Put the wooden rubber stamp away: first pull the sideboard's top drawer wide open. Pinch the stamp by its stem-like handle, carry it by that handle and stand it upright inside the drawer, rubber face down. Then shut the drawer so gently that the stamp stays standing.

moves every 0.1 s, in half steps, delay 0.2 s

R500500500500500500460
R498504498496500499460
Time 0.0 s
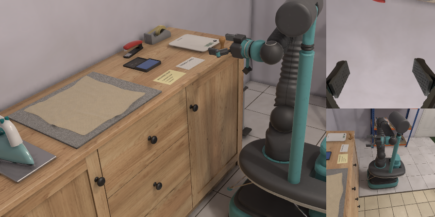C531 R539647610429507570432520429096e628645653

R495508495491498496460
R490516488481496493500
R485526483469496490460
R476538473455498488465
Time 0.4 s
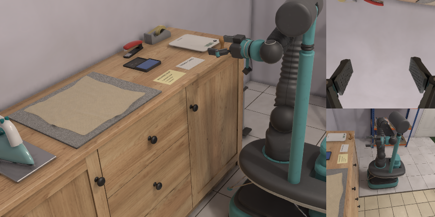C531 R538648609429512569433518428080e628645653

R469548468444500486500
R466554463437504487500
R466556463435510488500
R462558461435514490500
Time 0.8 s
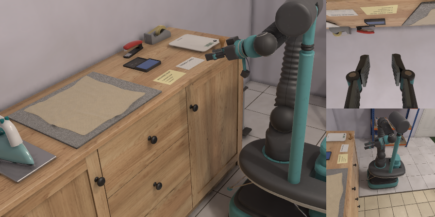C531 R533657604431540560434498425036e628644649

R462556461434518492500
R460556462436524495500
R460556462436526495500
R456558462438528497500
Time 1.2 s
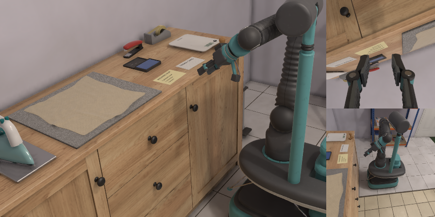C531 R525669595440569541425469442036e627642641

R456556464440532497500
R454558463441534498500
R452558463441536500500
R449560465443538500500
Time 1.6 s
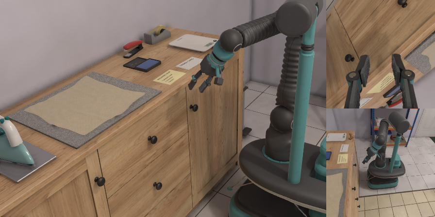C531 R515681587449584519414453478036e623641634

R445562466445540500500
R441564467445540500500
R437566468447542503500
R434566472451542503500
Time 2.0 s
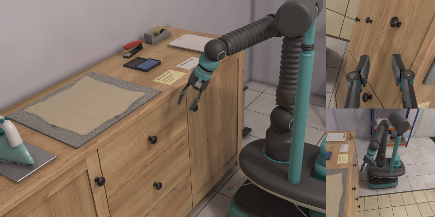C531 R504694580452587497415453523036e618640629

R433566476457538502500
R438558485465530502500
R447548491473522501500
R458534497484514501500
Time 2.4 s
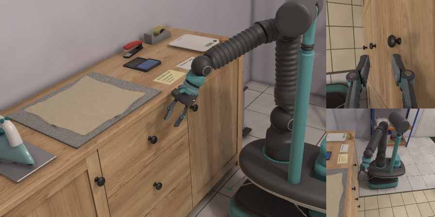C531 R490708574447583482428467561036e608640624

R471524501494506501500
R484512501498502502500
R494504499
hold
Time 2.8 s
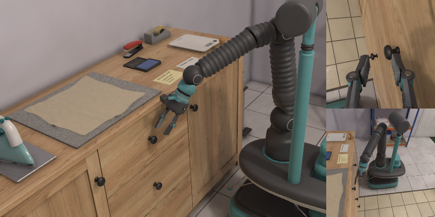C531 R481714573445581479434474570036e600641621

hold
R500502502
R495508505
R490518508
R483528513
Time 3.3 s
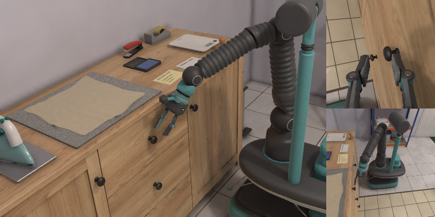C531 R481715573445581479434474571036e599641620

R479536517
R480534509
R486526500
R491520494
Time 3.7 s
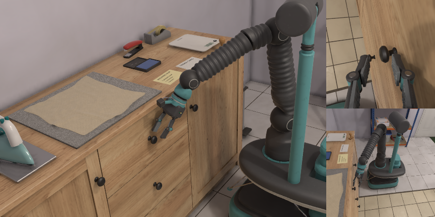C531 R478719575445581479434474571036e596642620

R493516493
R497510495
hold
R505500497
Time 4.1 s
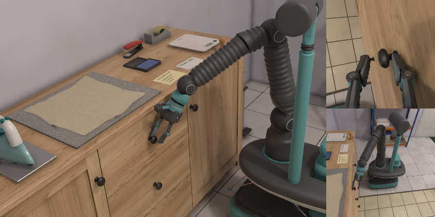C531 R475725575445581479434474571036e592643618

R512500490
R524500482
R538500470
R556500457
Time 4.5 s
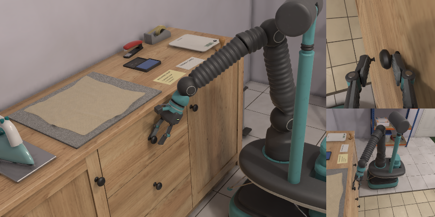C531 R476726575445581479434474571038e592643618

R570500448
R578500441
R580500437
R580500437
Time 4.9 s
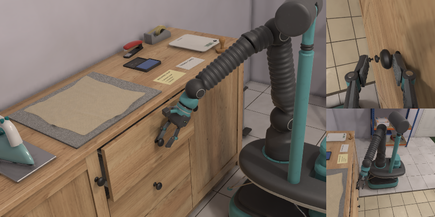C531 R484726568444580479435473571038e597642619

R580500437
R580500437
R580500439
R580500437
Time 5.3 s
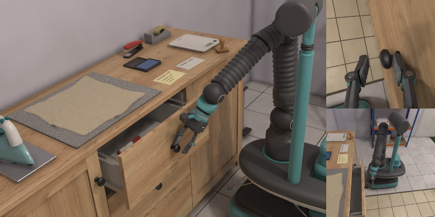C531 R500726556444580480435473571038e604641620

R580500437
R580500437
R580500437
R581502435
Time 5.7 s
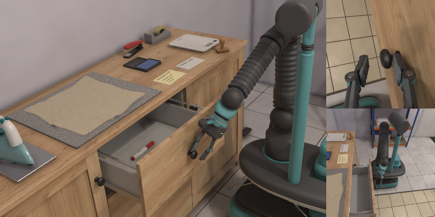C531 R515725545444580480435473571038e608640621

R581502435
R576502438
R569502443
R557502451
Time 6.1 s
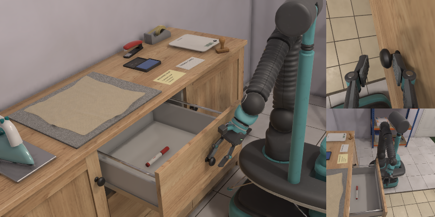C531 R531725533444580480435473571038e609640621

R548502460
R534502469
R522502478
R513502486
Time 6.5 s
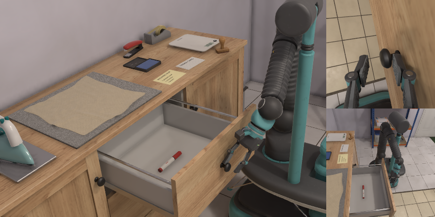C531 R542725525444580480435473571038e609641618

hold
hold
R507492493
R511478498
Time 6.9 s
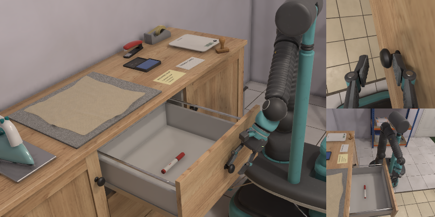C531 R544725523444580480435473571038e609641617

R514454500496496499500
R514430500492494499500
R505406495487492496500
R496394487481488493500
